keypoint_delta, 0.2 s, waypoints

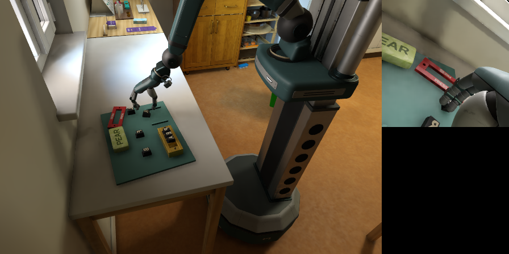R -170 620 801, 0 100 -8, -100 0 4, 50, tips 15 14 124, 21 79 125, 4 79 125. Camera 1479, 2 67 74, 100 -3 0

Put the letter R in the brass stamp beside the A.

R500517501491500500507500499t500504500i500495500m500495500
